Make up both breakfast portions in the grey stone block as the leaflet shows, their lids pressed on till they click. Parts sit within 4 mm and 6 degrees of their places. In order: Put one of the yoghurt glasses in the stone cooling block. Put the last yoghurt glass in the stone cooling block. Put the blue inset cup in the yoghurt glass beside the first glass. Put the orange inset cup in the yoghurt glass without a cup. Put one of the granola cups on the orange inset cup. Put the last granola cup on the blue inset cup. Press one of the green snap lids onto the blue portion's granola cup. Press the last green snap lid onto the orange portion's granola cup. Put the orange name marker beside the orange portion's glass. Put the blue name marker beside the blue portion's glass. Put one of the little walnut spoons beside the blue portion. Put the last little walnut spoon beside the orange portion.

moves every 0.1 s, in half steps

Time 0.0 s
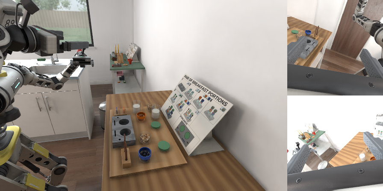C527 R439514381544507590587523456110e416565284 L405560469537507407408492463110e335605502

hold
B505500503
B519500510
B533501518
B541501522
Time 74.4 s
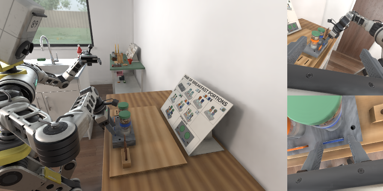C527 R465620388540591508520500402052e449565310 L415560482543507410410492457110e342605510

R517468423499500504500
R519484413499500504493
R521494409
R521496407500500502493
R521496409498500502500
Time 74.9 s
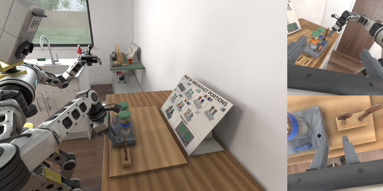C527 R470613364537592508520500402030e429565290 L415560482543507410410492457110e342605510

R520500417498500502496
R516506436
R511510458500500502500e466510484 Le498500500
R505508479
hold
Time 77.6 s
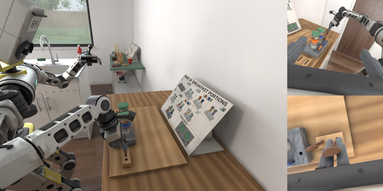C527 R482610351536593508520500402007e424566287 L415560482543507410410492457110e342605510

R440468505
R432486533
R437498564
R457508588
R476514596
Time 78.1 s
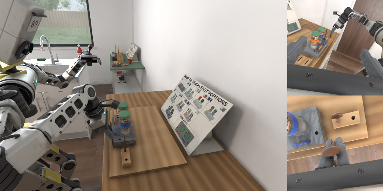C527 R468607363536593507520500402007e428565290 L415560482543507410410492457110e342605510

R498518585
R518520564e559488555 Le500500500
R529520541
R531514520
R519510508
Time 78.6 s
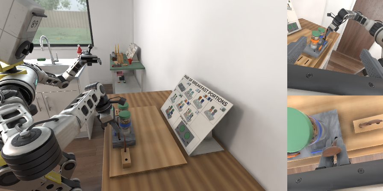C527 R473612378535593507520500402007e443563302 L415560482543507410410492456110e342605510

hold
hold
R500500500
hold
R500508500
R500516500
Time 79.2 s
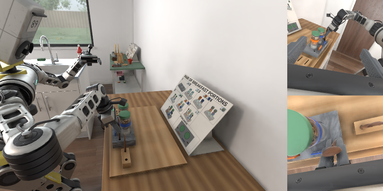C527 R473614378535593507520500402007e443563303 L415560482543507410410492457110e342605510

R500528500
R500534500
R500534500
R500528500
R500516500
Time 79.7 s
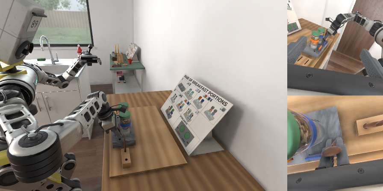C527 R473621378535593507520500402007e443565303 L415560482543507410410492457110e342605510

hold
hold
R500500500500500500517
hold
hold
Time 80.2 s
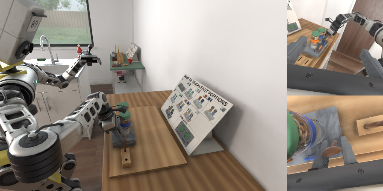C527 R473622378535593507520500402024e443565303 L415560482543507410410492457110e342605510

hold
hold
hold
R488490498
R475480495
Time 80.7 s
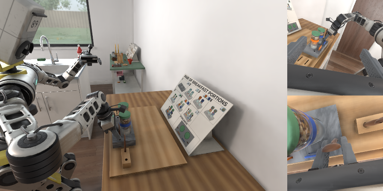C527 R471620378535593507520500402024e443565302 L415560482543507410410492457110e342605510

R465470492
R462466489
R480468470
R506474451
R522486437
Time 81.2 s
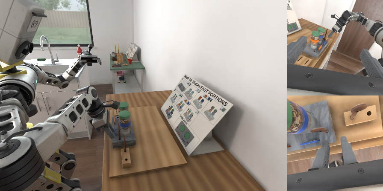C527 R467613371536593508520500402024e436564296 L415560482543507410410492457110e342605510

R528500432
R523510445
R516512464
R508508485
hold
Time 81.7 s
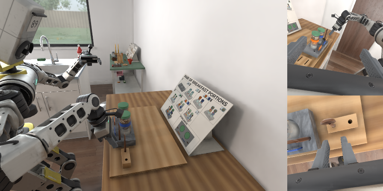C527 R472614359535593508520500402024e426566288 L415560482543507410410492457110e342605510

hold
hold
R512512502
R527522507
R535530508
R537530507
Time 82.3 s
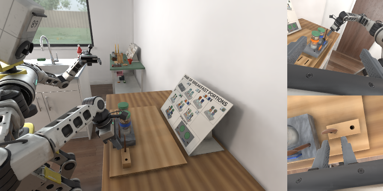C527 R477619361535593507520500402024e429566290 L415560482543507410410492456110e342605510

R531524506
R521518503
R510510503
hold
hold
